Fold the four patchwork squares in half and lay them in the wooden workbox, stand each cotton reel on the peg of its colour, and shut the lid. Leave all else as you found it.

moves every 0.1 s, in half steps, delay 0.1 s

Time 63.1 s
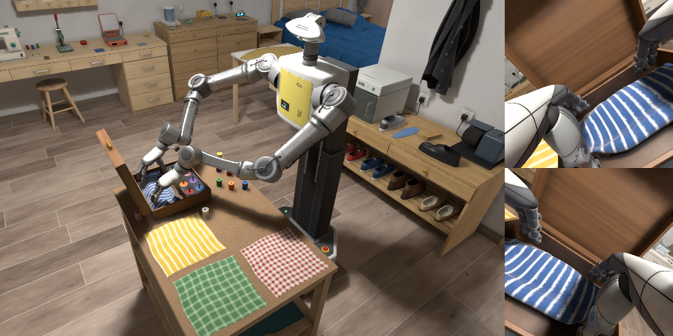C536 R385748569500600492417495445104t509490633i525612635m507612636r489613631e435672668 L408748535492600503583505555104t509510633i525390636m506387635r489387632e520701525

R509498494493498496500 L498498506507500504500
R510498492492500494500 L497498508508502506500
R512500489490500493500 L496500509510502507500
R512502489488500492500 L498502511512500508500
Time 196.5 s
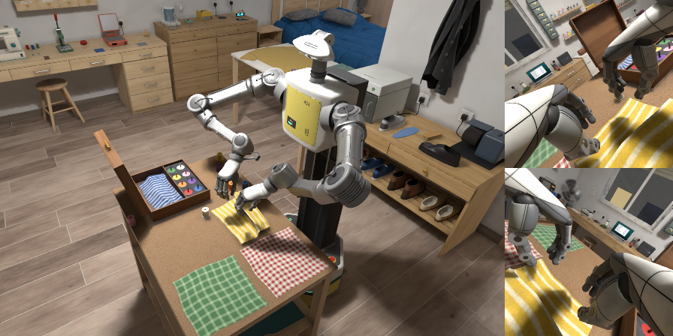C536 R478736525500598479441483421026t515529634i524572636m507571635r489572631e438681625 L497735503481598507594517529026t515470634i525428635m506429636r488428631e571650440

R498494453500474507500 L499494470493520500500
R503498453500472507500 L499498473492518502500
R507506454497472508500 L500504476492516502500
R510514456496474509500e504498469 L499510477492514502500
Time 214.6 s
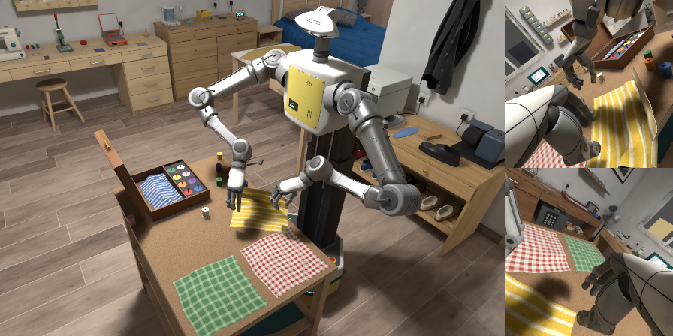C536 R489735511497599484481483403038t514523633i527579638m506575636r488573631e443666611 L534736512483599500596516521036t514476633i526422637m507425635r488426631e619673451

R563484550t500501500e504508498 L492494437511504505500i499501499
R565486547506502499500 L491494438514502505500
R565490544508504498500t500501500 L492494441514502505500t500499501
R566492542508504498500i499500500e516520477 L489492442517502504500
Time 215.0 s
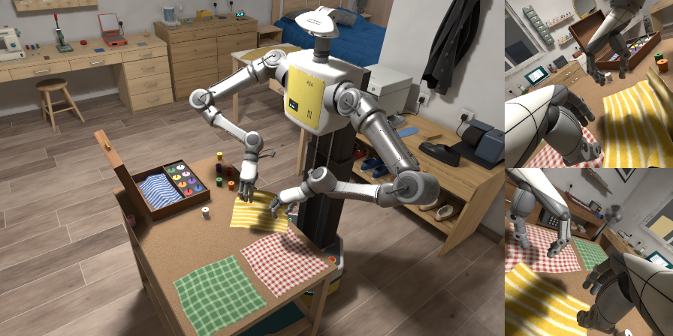C536 R503732521498599487479487403037t514523634i526578636m506576636r488578631e444668611 L532735498480598509596518520037t514476633i525423636m507424635r488423632e626657446

R566492542508504498500t500501501i499499500e519520472 L488492443518500505500
R567492540508504498500t500501500m501500499e523524470 L486492442520500506500
R567494543511504498500e526530469 L486492442523500506500
R563500543509502497500e528532476 L485492444525498505500
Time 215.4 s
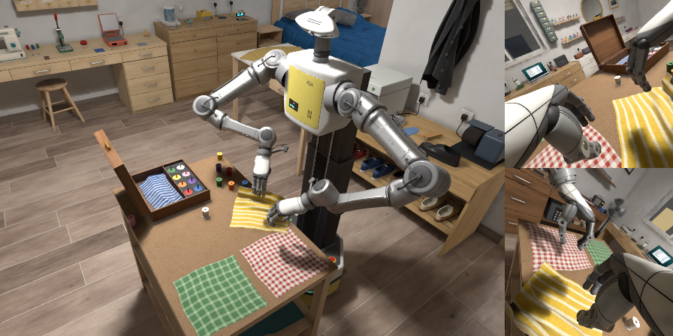C536 R515731528498600492476492403036t514524634i525577636m506576636r488578631e448673606 L529734488477595520596518521036t514476634i525423636m507424635r488423632e631648446

R557506541508502498500e529532479 L484492446525496505500
R545512533506500499500e525528485 L485492454524494504500
R534516528506500499500e520524492 L489494463521492502500
R523514520 L491496477516494501500
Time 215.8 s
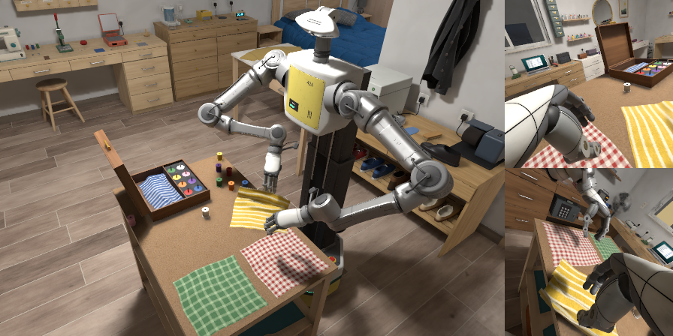C536 R527733537500600498475498403036t514525634i525577636m507576635r488578631e454680602 L526732476474589538595516528036t514476634i525423636m507424635r488423632e637651449

R514510515 L493496486511496502500
R508506510 L496496495504496501500
hold
R501500503 L501498503500500500500
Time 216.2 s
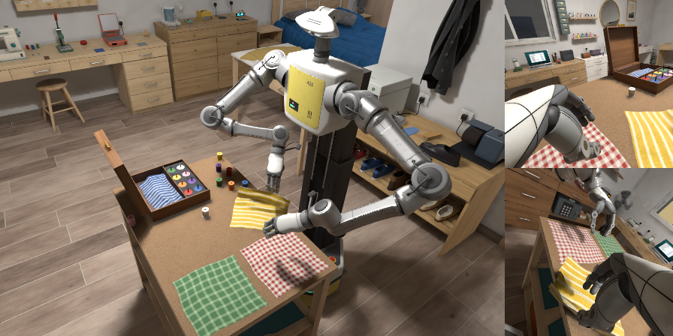C536 R530735539500600499475499403036t514525634i525577636m507576635r488578631e456684602 L524732473472586544594514531036t514476634i525423636m507424635r488423632e638654451

hold
hold
R504500505
R506504509502500501500 L499498504
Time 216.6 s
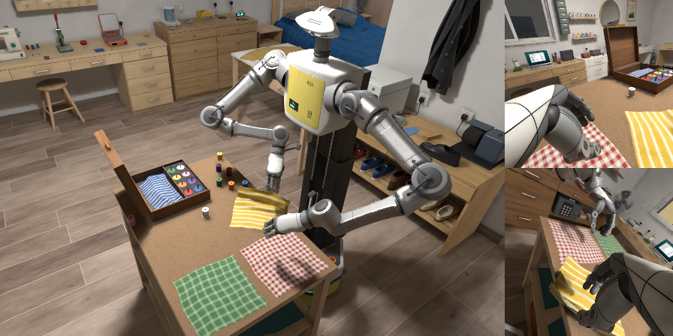C536 R530735539500600499475499403036t514525634i525577636m507576635r488578631e456684602 L524732473472586544594514532036t514476634i525423636m507424635r488423632e638654451

R511510512
R513514513
R510522510
R504530505e504508505
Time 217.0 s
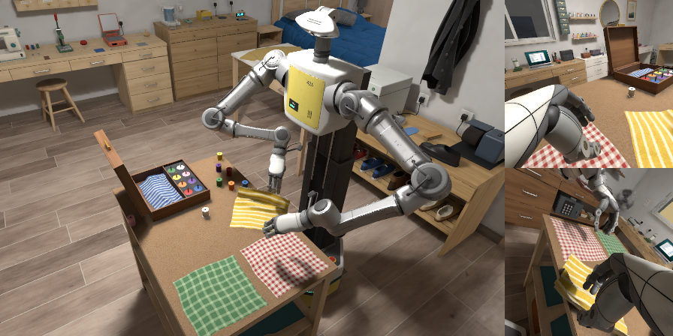C536 R532737541500600500475500403036t514525634i525577636m507576635r488578631e458686602 L524732473472586544594514532036t514476634i525423636m507424635r488423632e638654451

R501534503
R499532502
R499528502
R499524502
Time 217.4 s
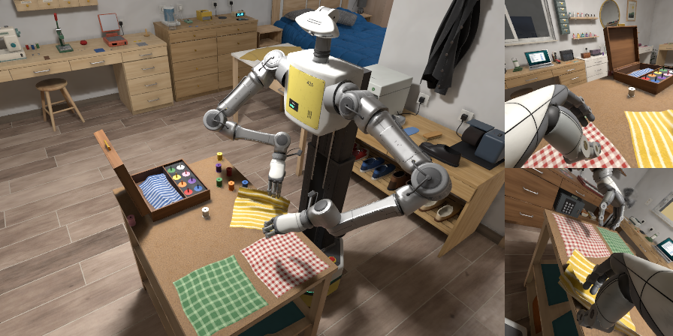C536 R532744541500600500475500403036t514525634i525577636m507576635r488578631e459688603 L524732473472586544594514531036t514476634i525423636m507424635r488423632e638654451

R501518503
R499514502
hold
hold
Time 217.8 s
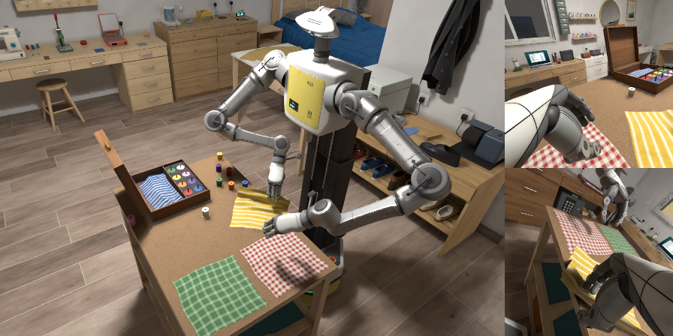C536 R532748541500600500475500403036t514525634i525577636m507576635r488578631e460690605 L524732473472586544594514531036t514476634i525423636m507424635r488423632e638654451

hold
Rt500503500i500495499m500497500r500497500
Rt501504500i500494499m500496500r500495500
Ri500494500m500496501
Rt501504500i500496500m500496500r500495500
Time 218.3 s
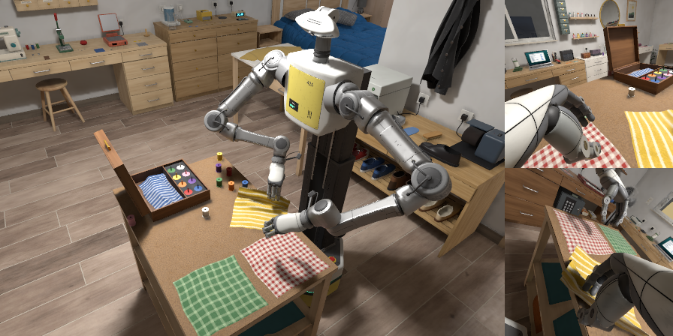C536 R532748541500600500475500403029t515528634i525572635m507573635r488574631e460690605 L524732473472586544594514531036t514476634i525423636m507424635r488423632e638654451

Ri500496500m500495500r500495500
Rt500503500i500495500m500495500
Rt501503500i500496500m500495500r500495500
Rt501503500i500496500m500495500r500495500
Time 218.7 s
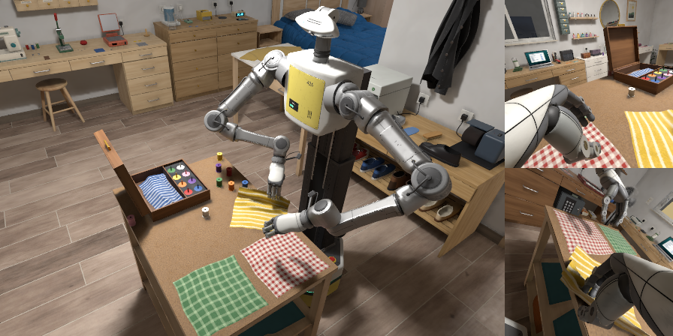C536 R532748541500600500475500403020t515531634i525566635m507568635r488569631e460690605 L524732473472586544594514531036t514476634i525423636m507424635r488423632e638654451

Rt501504500i500495500m500495500r500495500
Rm500495500r500495500
Rt501504500i500495500m500495500r500495500
Rt501503500i500495500m500495500r500495500
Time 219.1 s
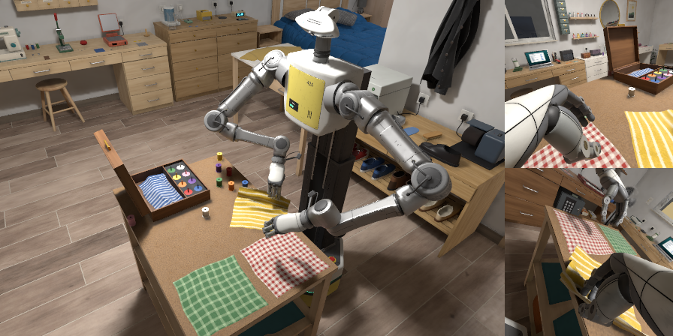C536 R532748541500600500475500403011t516535634i525562635m507562635r488563631e460690605 L524732473472586544594514531036t514476634i525423636m507424635r488423632e638654451

Rt501504500i500495500m500495500r500495500
Rt501503501i500494500m500494500r500495500
Rt501504501i500494500m500494500r500495500
Rt501504500i500495499m500495500r500495500
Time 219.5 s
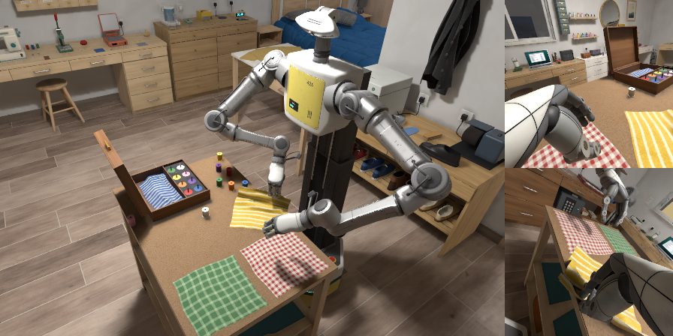C536 R532748541500600500475500403000t517539635i525555636m507555636r488556631e460690605 L524732473472586544594514531036t514476634i525423636m507424635r488423632e638654451

Rt501506500
Rt501508499
Rt501510497i498495498m499496498
Rt503523491i496488495m499492495
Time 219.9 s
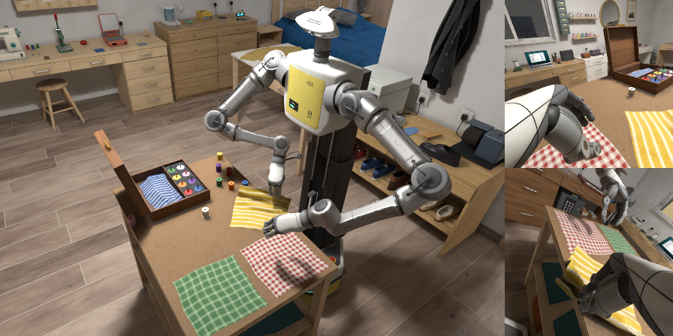C536 R532748541500600500475500403000t517540636i526553636m507554637r488552631e460690605 L524732473472586544594514531036t514476634i525423636m507424635r488423632e638654451

Rt504534484i494481491m498488493
Rt505536482i494480490m498488493
Rt504535483
Rt504532484
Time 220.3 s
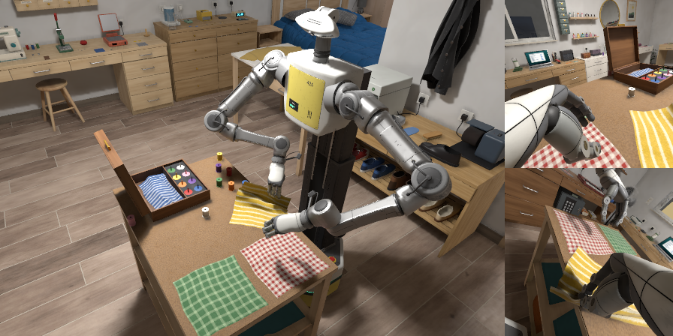C536 R532748541500600500475500403000t518546634i526553636m503550635r488551631e460690605 L524732473472586544594514531036t514476634i525423636m507424635r488423632e638654451

Rt504531484
Rt504531484
Rt504531484
Rt504531484
Rt504531484
R500496500t504531484
R497490498498502499500t504531484
R495480494497506501500t504531484e497492491
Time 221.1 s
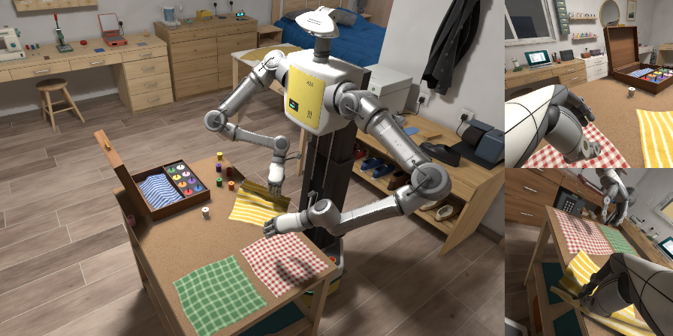C536 R532748541500600500475500403000t518546634i526554636m503550635r488550631e460690605 L524732473472586544594514531036t514476634i525423636m507424635r488423632e638654451

R491472489494508501500t504531484
R488464482494510501500t504531484
R484458477493514503500t504531484
R484454477493516503500t504531484e502494482
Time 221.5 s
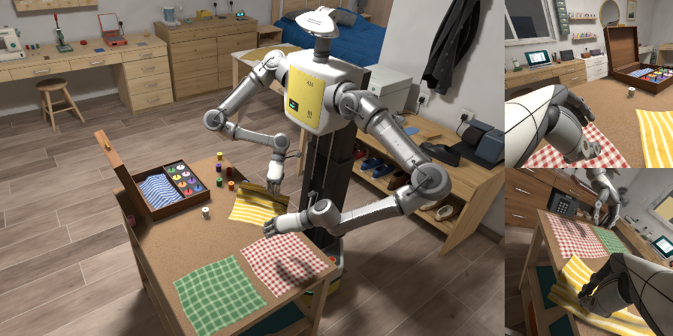C536 R530743538500600497470497405000t518546634i526554636m503550635r488550631e459689604 L524732473472586544594514531036t514476634i525423636m507424635r488423632e638654451

R482452476493518503500t504531484e505494479
R482452476492520504500t504531484e506496477
R481454478492520504500t504531484e509498477
R481454478492520504500t504531484e509496477
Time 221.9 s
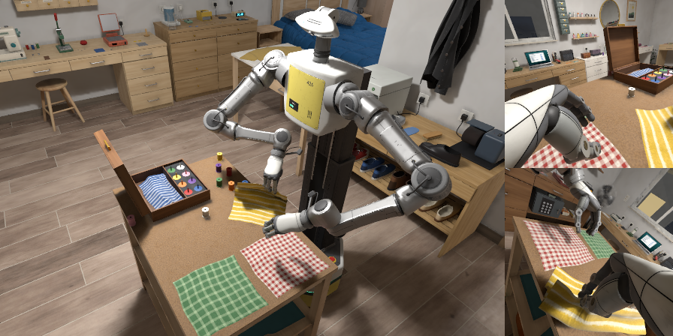C536 R526733532497600493458492410000t518546634i526554636m503550635r488550631e460688600 L524732473472586544594514531036t514476634i525423636m507424635r488423632e638654451

R480452477495520504500t504531484
R479452478495518504500t504531484
R477454480495518504500t504531484
R477454480495518504500t504531484
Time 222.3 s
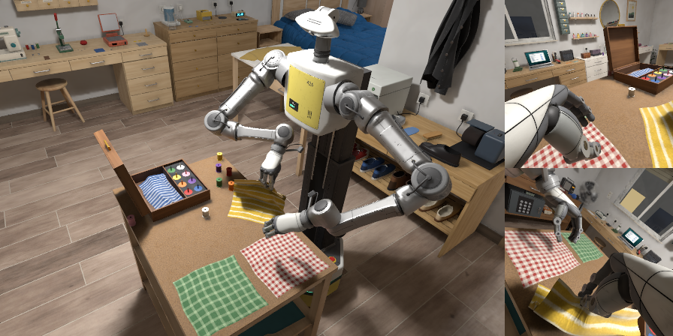C536 R521724527494599490446488417000t518546634i526554636m503550635r488550631e462687596 L524732473472586544594514531036t514476634i525423636m507424635r488423632e638654451

R477454480495518504500t504531484e505488475
R477454480497516505500t504531484e505486472
R475454480497516505500t504531484e495472468
R475454480495516504500t504531484e473422448
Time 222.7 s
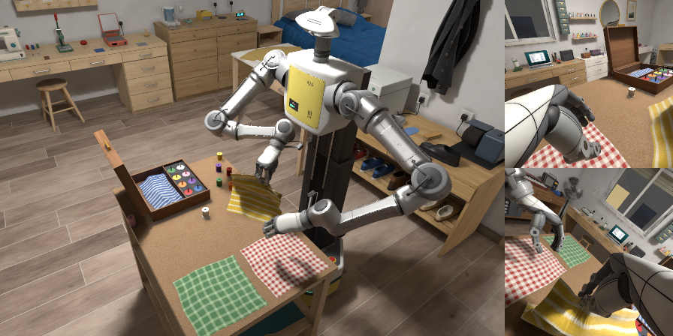C536 R516714522490599488436484425000t518546634i526554636m503550635r488550631e463685591 L524732473472586544594514531036t514476634i525423636m507424635r488423632e638654451

R475454480495516504500t504531484e461376433
R473452479498516503500t504531484e467374439
R474452482499514502500t504531484e477390455
R475452483499514502500t504531484e486412467
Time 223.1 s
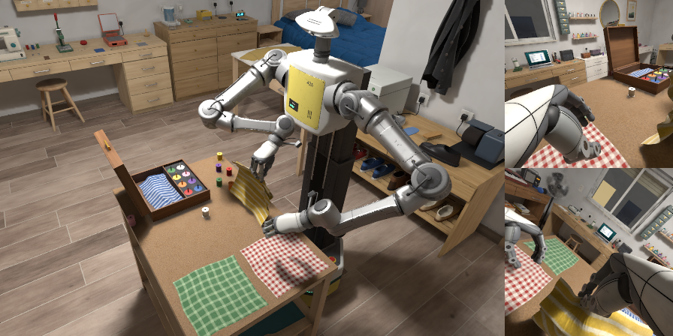C536 R510705517486598486428480433000t518547634i526554636m503550634r488550631e457665579 L524732473472586544594514531036t514476634i525423636m507424635r488423632e638654451

R476450486499514502500t504531484e490424476
R476450486500512500500t504530484e492434483
R476450486500510500500t504530484e490440490
R477454487500510500500t504530484e491440492
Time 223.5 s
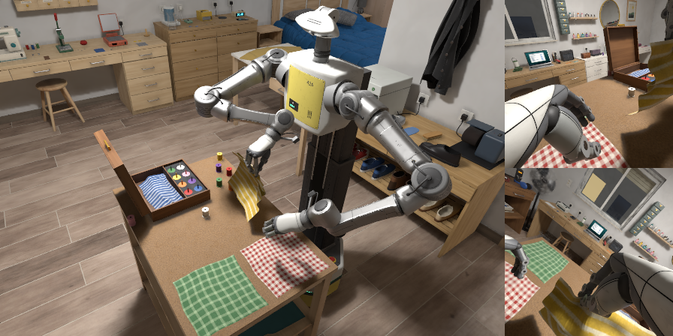C536 R505695513484598487422480440000t518547634i526555636m503550634r488550631e454648574 L524732473472586544594514531036t514476634i525423636m507424635r488423632e638654451

R481458489500508500500t504530484e493436493
R487466491500506500500t504530484e495440494
R491474496501504503500t504530484e496450495
R494482498t504530484e501470496
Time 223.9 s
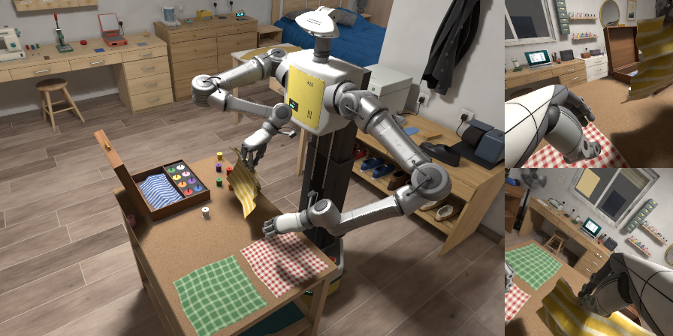C536 R501687510484598488419480445000t518547633i527555636m503549634r488550631e452636573 L524732473472586544594514531036t514476634i525423636m507424635r488423632e638654451

Rt504530484e501488498
Rt504530484
Rt504530484
Rt504530484
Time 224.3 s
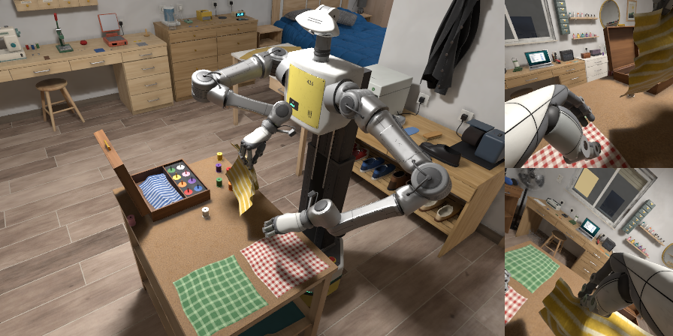C536 R500685509482598489419479445000t518547633i527555636m503549634r488550631e453632572 L524732473472586544594514531036t514476634i525423636m507424635r488423632e638654451

Rt504530484
Rt504530484
Rt504530484
Rt504530484
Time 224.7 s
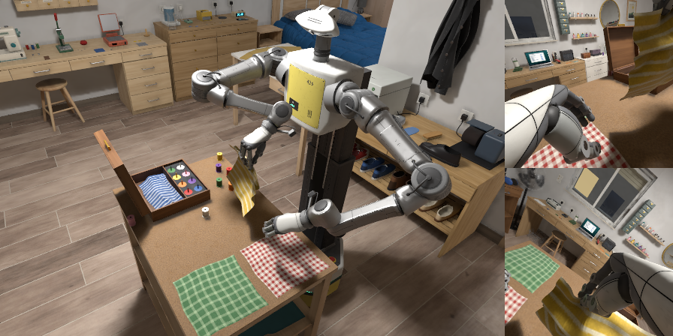C536 R500685509482598489419479445000t518547633i527555636m503549634r488550631e453632572 L524732473472586544594514531036t514476634i525423636m507424635r488423632e638654451

Rt504530484
Rt504530484
Rt504530484
Rt504530484
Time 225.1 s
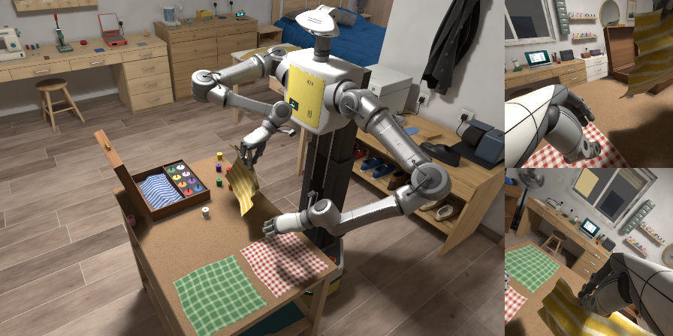C536 R500685509482598489419479445000t518547633i527555636m503549634r488550631e453632572 L524732473472586544594514531036t514476634i525423636m507424635r488423632e638654451

Rt504530484
Rt504530484
Rt504530484
Rt504530484
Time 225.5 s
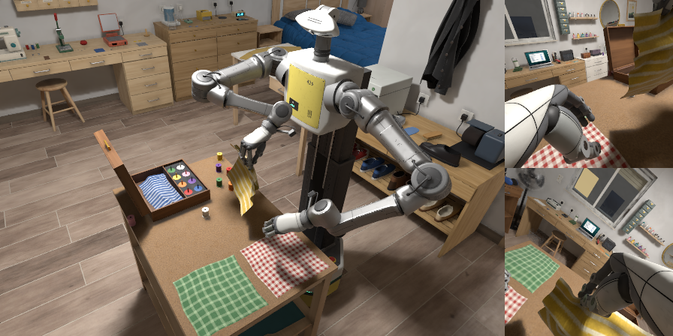C536 R500685509482598489419479445000t518547633i527555636m503549634r488550631e453632572 L524732473472586544594514531036t514476634i525423636m507424635r488423632e638654451

Rt504530484
Rt504530484
Rt504530484 L501498503502498501500t500502500i500498500m500497500r500497500
Rt504530484 L499496502502496504500t499506500i500494500m500494500r500494500
Rt504530484 L498494503505496506500t499509500i500491500m500491500r500491500
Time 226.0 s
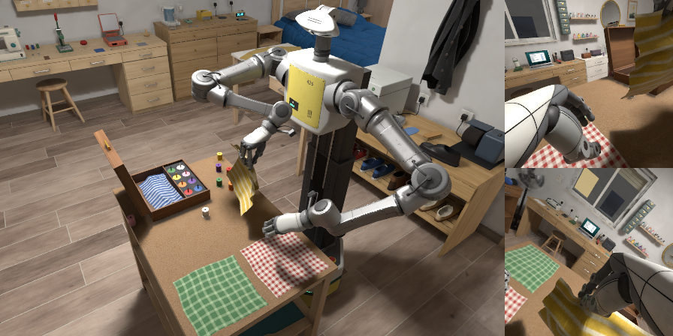C536 R500685509482598489419479445000t518547633i527555636m503549634r488550631e453632572 L524732473471585544593515532038t514476634i525422636m507422635r488421632e638654451

Rt504530484 L495492504508494510500t499508500i500492500m500492500r500492500
Rt504530484 L493492507512490515500
Rt504530484 L490490508514490519500
Rt504530484 L487490513515490520500m500499500
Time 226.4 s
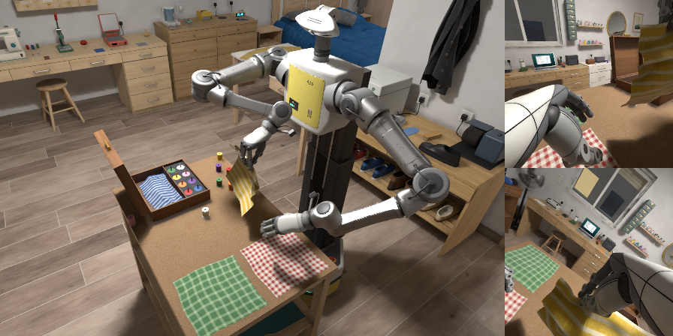C536 R500685509482598489419479445000t518547633i527555636m503549634r488550631e453632572 L522730473462579548590520538056t513485634i525413636m507413635r488412632e643662456

Rt504530484 L484490516518490520500
Rt504530484 L482492519518492520500
Rt504530484 L480492523520494521500
Rt504530484 L478492526520494521500
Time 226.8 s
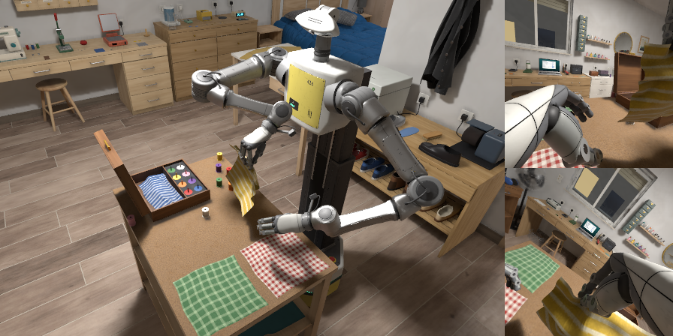C536 R500685509482598489419479445000t518547633i527555636m503549634r488550631e453632572 L518728477449566555584527547057t513486634i525413636m507413635r488412632e647677467

Rt504530484 L476492528520496521500
Rt504530484 L475494529520498521500
Rt504530484 L474496531518502520500
Rt504530484 L472496534517506521500
